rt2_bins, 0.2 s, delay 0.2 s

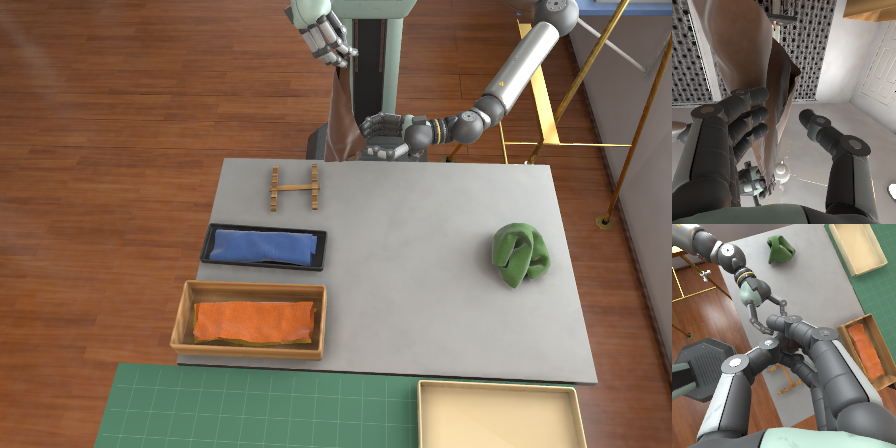R 628 -48 1217, 31 53 -79, 93 -33 15, 0, tips 0 -2 144, 23 -8 143, 0 11 149, -23 -5 143. L 653 9 998, 20 -98 -1, 98 20 1, 33, tips 0 26 145, 23 -25 146, 0 -25 147, -23 -25 147. Base. Camera 1445 10 1870, -54 -6 -84, -6 100 -4

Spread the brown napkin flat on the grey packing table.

0 128 128 128 128 128 128 255 128 128 128 128 128 128 128 128 128 128 128 128 129 128 128 128 128 128 189 128 128 128 128 128 128 128 128 128 128 128 128 128 128 128
